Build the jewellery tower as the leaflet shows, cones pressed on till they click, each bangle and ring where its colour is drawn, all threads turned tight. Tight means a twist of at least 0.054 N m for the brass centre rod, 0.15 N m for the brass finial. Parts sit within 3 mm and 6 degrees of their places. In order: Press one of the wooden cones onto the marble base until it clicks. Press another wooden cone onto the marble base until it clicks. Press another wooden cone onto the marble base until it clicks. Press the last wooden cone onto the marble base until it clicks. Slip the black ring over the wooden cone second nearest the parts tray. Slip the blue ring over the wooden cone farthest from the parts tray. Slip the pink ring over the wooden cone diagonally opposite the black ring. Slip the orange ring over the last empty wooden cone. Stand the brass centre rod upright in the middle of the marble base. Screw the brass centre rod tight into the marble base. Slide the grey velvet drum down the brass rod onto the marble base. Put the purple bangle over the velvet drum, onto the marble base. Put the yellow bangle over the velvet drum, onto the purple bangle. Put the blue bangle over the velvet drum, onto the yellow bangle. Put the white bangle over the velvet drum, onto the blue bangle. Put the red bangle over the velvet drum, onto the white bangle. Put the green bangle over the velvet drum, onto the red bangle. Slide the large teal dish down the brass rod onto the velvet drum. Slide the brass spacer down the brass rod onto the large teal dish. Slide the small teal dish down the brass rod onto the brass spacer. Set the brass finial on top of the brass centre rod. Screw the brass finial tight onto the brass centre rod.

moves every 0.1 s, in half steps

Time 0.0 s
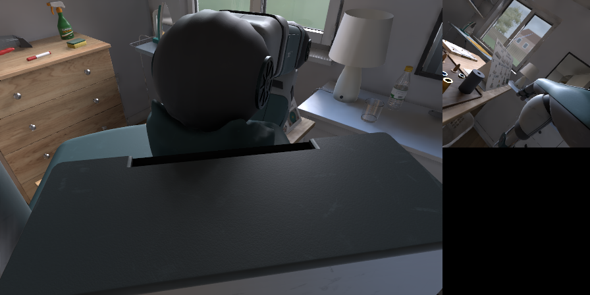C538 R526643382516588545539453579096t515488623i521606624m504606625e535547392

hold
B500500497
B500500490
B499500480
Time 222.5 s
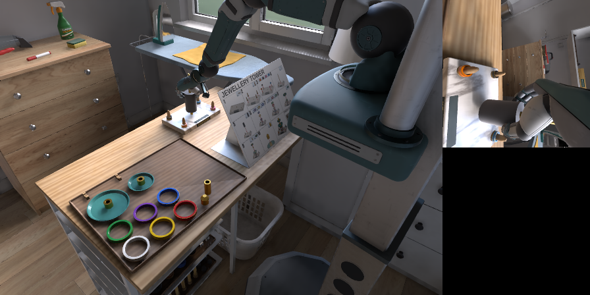C538 R467649534510582557401501516043t515518624i523575625m506577625e528532464

R499542498
R499518498
hold
hold
R500500500t500517497i500492499m500492498
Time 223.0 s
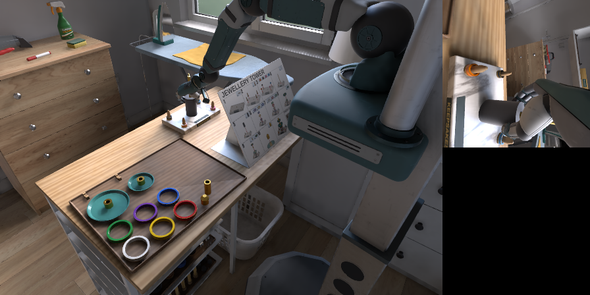C538 R467653534510582557401501516043t515518624i523575625m506577625e528537464

Rt500506500i500497500m500497500
Rt500499500i500501500m500501500
Rt500497500i500503500m500503500
Rt500496500i500505500m500505500
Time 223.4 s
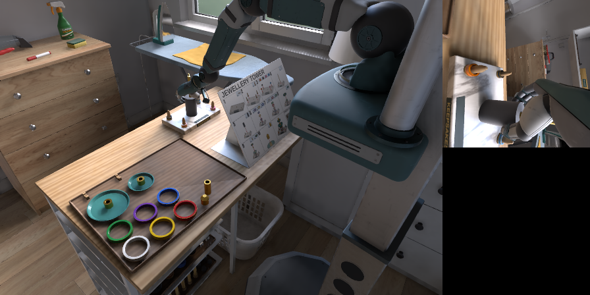C538 R467653534510582557401501516048t515515624i524578625m507579625e528537464

Rt500483500i500517500m500517500
Rt500485500i500514500m500513500
Rt500490500i500509500m500508500
hold
hold
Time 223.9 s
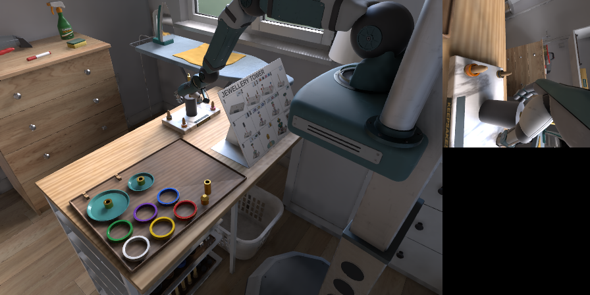C538 R467653534510582557401501516077t515501625i524592626m507593626e528537464

R500496500t500501500
R500478500
R500456500
R500428500
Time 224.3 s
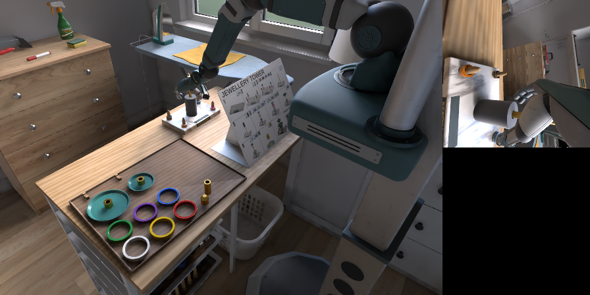C538 R467647534509582557401501516076t515502625i524592626m507593626e528533464

R500406500
R500390500
R502390499
R500404493
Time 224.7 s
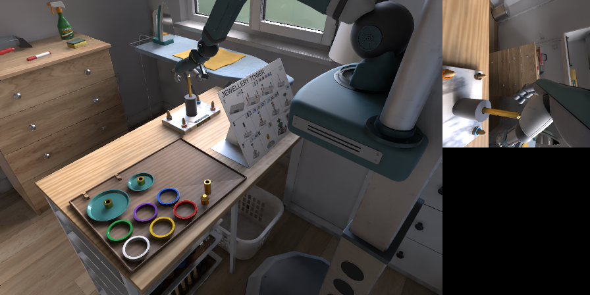C538 R467625534509582557401500515076t515502625i524592626m507593626e530515461

R498426478500498500500
R490456444500492500500
R486482412500488500500
R483500392500484500500
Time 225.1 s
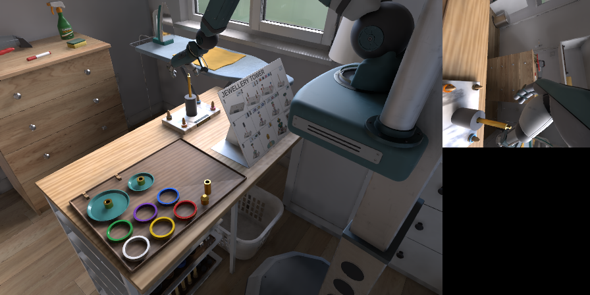C538 R465617520505581558400500509076t515502625i524592626m507593626e531503455

R482508388501484502500
R482512388501482502500
R481514386501482502500
R481518386501482502500
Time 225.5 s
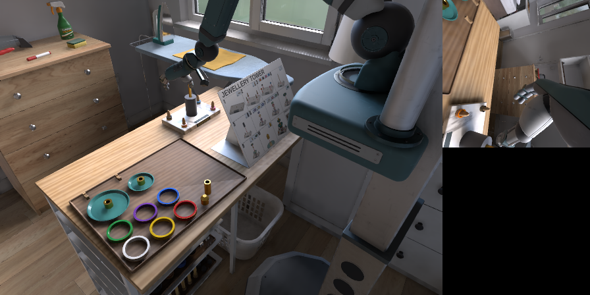C538 R461619497497581559400499496076t515502625i524592626m507592626e528499446

R481520386501480502500
R481522386501480502500
R481524386501480502500
R481526386499480503500
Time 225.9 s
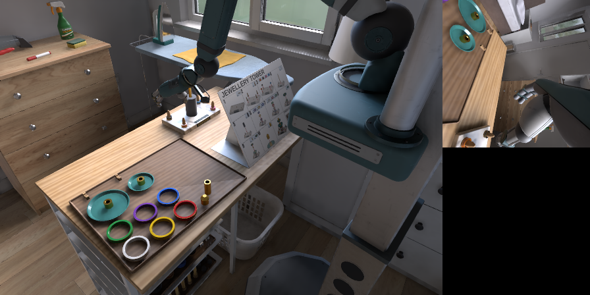C538 R458624474487580559402497482076t515502625i524592626m507592626e522498437

R481526386501478502500
R481528386500478500500
R481530386500478500500
R482532388499478503500
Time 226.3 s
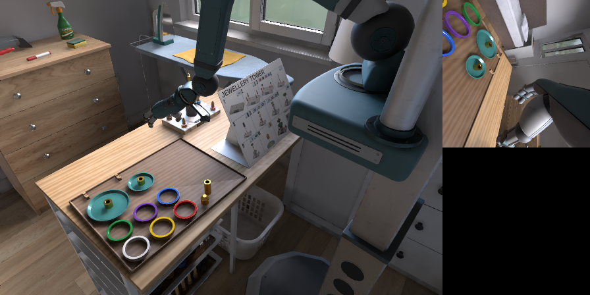C538 R454630451477579556406497467076t515502625i524592626m507592626e516501427

R481532389499478503500
R482534388499476503500
R482536388499476503500
R484540389499476503500
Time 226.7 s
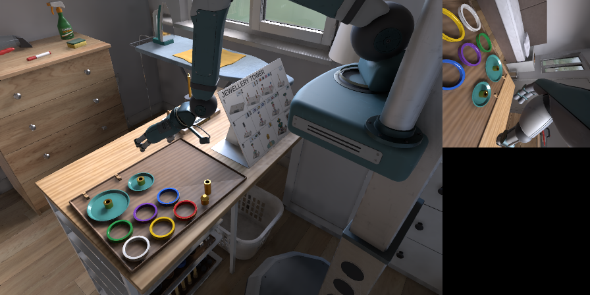C538 R450637428467579552412495452076t515502625i524592626m507592626e510507416

R483544392499478503500
R483546392499478503500
R484550394499478503500
R486558400499480503500
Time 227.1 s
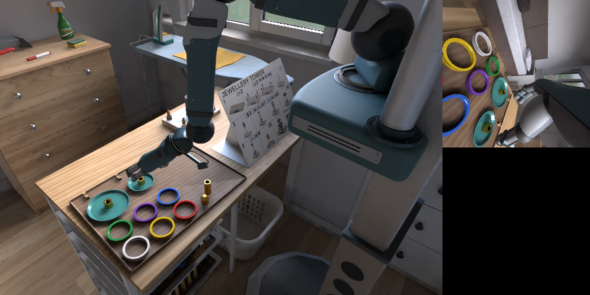C538 R447647407458578546421494439076t515502625i524592626m507592626e505517404

R485564407499480503500
R490568425500484500500
R494562447500490500500
R498546471498494501500
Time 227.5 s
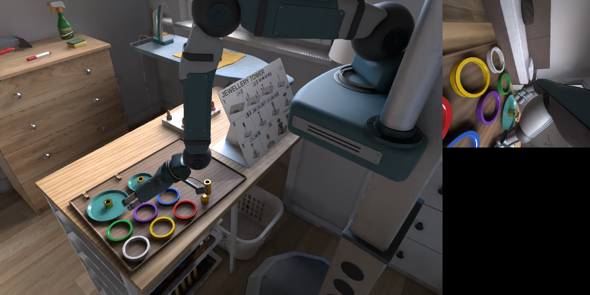C538 R445660393453578542427494432076t515502625i524592626m507592626e502530395

R499528487
R501512494
R501504497
hold
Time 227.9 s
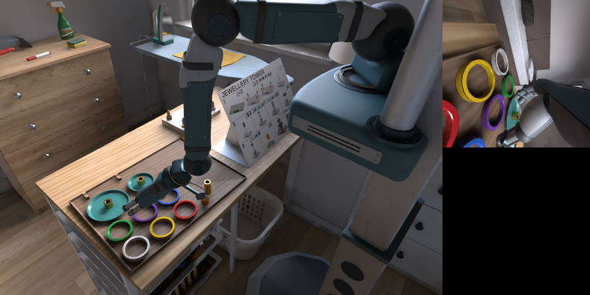C538 R445663392453578542428493431076t515502625i524592626m507592626e502534394

hold
R502514499
R502528499
R500534500
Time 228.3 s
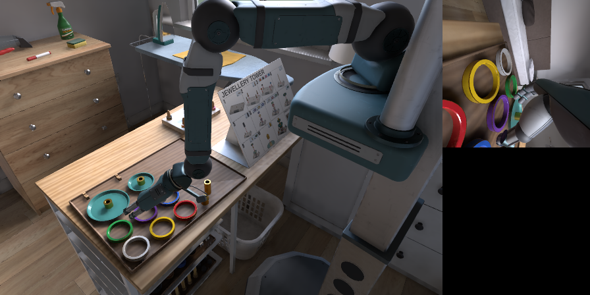C538 R445667392453578541428493431076t515502625i524592626m507592626e501537394

R500528500
R500522500
R502518499
R500510500
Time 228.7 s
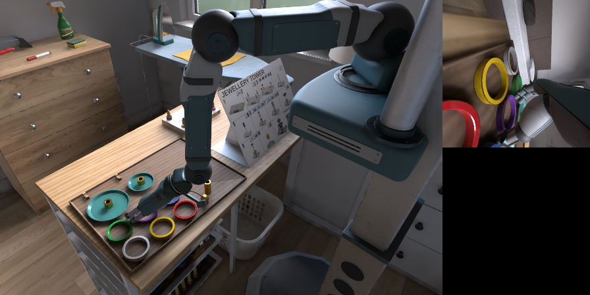C538 R445671392453578541428493431076t515502625i524592626m507592626e501542394

hold
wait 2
Rt500503500i500496500m500495500
hold
Ri500496500m500495500
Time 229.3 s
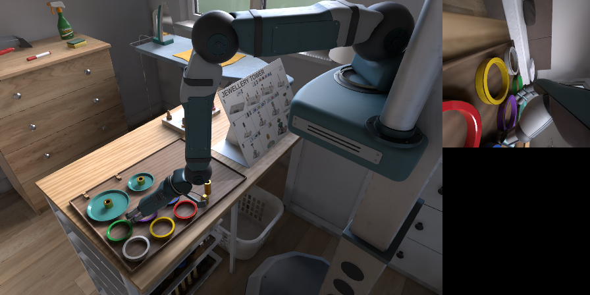C538 R445672392453578541428493431071t515503625i524590626m507589626e501543394

Rt500500499i500501500m500497500
Rt500502500i500499500m500499500
Rt500507500i500497500m500498499
Rt500510500i500495500m500497499
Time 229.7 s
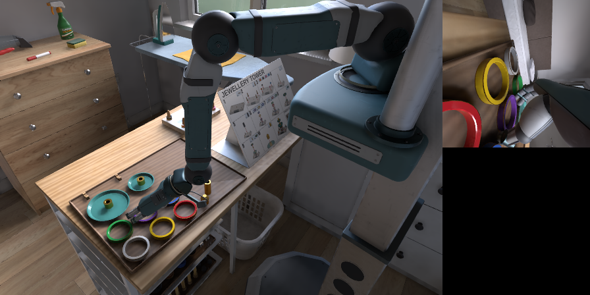C538 R445672392453578541428493431068t515505624i524589626m507586625e501543394

hold
R500490500t501510500i499492500m500495500
R500470500t501510500i499490500m500495500
R502444511500502500500
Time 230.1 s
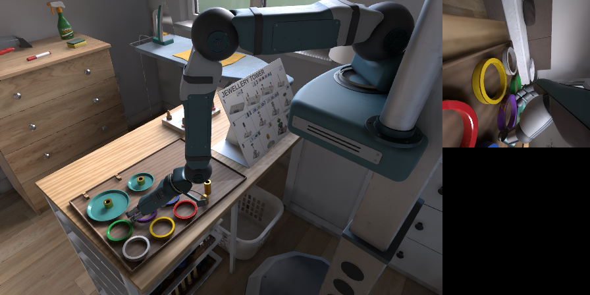C538 R445669392453578541428493431064t515507624i524589625m507583625e501540394

R505422526500506500500
R507412548500510500500
R510414567500514500500
R513424582500516500500
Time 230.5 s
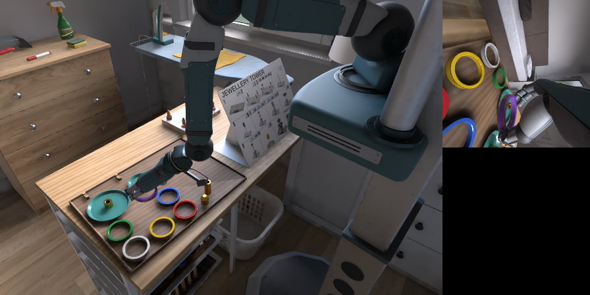C538 R446652401455578544424493436064t515506624i524589625m507583625e503524399

R513432591500518500500
R515438597500520500500
R516444602500522500500
R515450605502522499500
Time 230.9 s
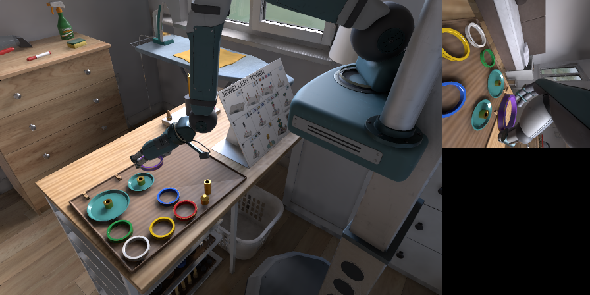C538 R449639420462578550416492447064t515506624i524589625m507583625e507511410

R516454606502522499500
R517456608500522500500
R517458608500522500500
R518460610500522500500
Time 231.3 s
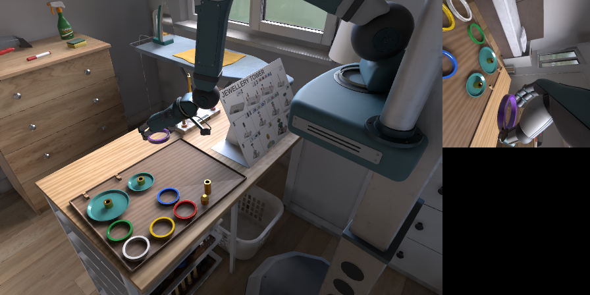C538 R452630441470578555408493461064t515506624i524589625m507583625e513503421

R518464610502522499500
R518466610502522499500
R518468612500522500500
R518468612500522500500
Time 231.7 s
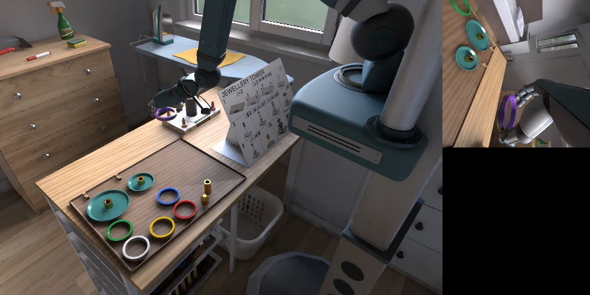C538 R456623463479578559403493476064t515506624i524589625m507583625e520498431

R519470611500520500500
R519472611502520499500
R520474613501520502500
R519476614501520502500
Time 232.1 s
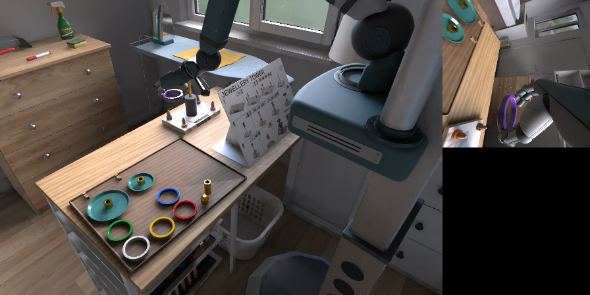C538 R459617486488578561401493490064t515506624i524589625m507583625e526496440

R520478613500518500500
R520480613500518500500t502510500m500497499
R520482613500518500500
R520486613500516500500
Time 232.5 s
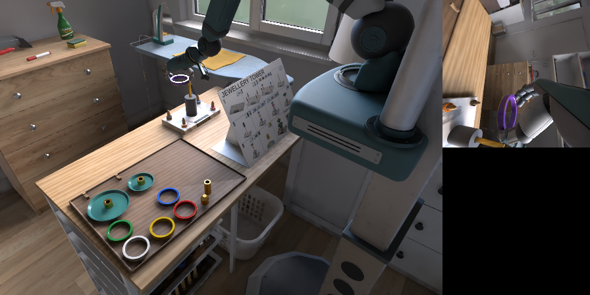C538 R463613509497578562400493503064t516506624i524589625m506583625e531497448

R519490611502516499500
R518496602501514502500
R516502587501512502500
R512508563500508500500
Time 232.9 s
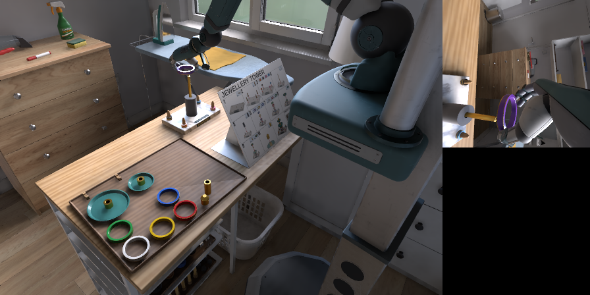C538 R466612530503578562401493514064t516506624i524589625m506583625e533503456

R507512536500504500500
R503510515
R502506503
hold
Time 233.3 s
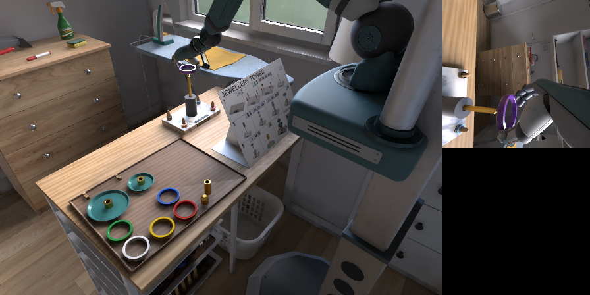C538 R467614535505578562402493516064t516506624i524589625m506583625e533506459

hold
hold
R501516502501500502500
R501536502
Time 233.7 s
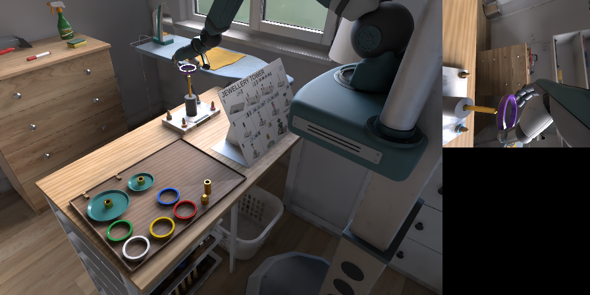C538 R467615535504578563402493516064t516506624i524589625m506583625e533507459

R501562502498502501500t500511500
R499580503
R500594500
R500600500
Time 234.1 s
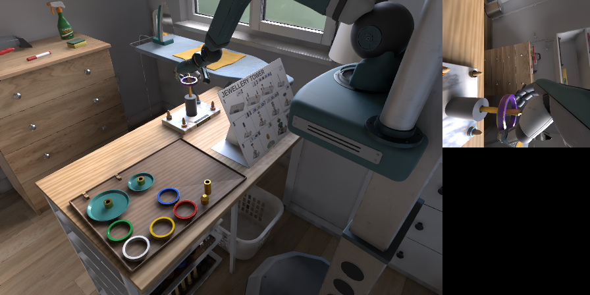C538 R468631536505578562402492517064t515506624i524589625m506583625e530519462

R501602497
R499602498
R499600498
R499596498
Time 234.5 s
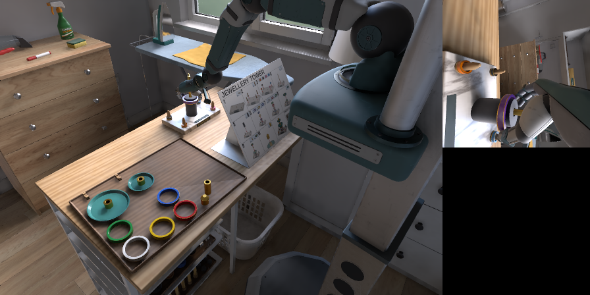C538 R468652536505578562402493517064t515506624i524589625m506583625e528538465

R501582497
R499564498
R499540498
R499522498
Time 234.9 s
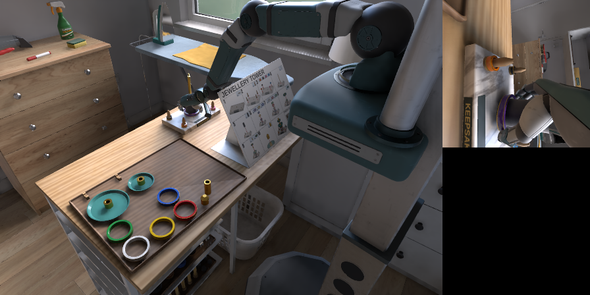C538 R468666536505578562402492517064t515506624i524589625m506583625e528552465

R499508498
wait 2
R500500500t500508500i499493500
Rt500503500i500498500m500499500
Rt500499500i500501500m500501500
Rt500497500i500503500m500504500
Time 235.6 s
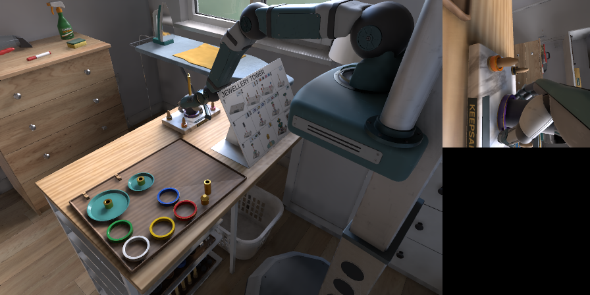C538 R468667535504578562402492517067t515505624i524590625m506583625e528553465

Rt500495500i500505500m500506500
Rt500493500i500507500m500510500
Rt500496500i500503500
hold
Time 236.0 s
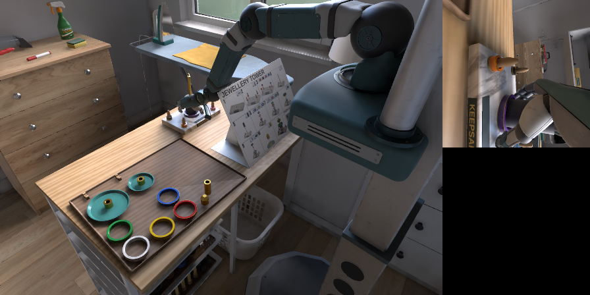C538 R468667535504578562402492517081t515499624i524596625m507593625e528553465

R500496500i500498500
R500480500
R500456500
R500424500
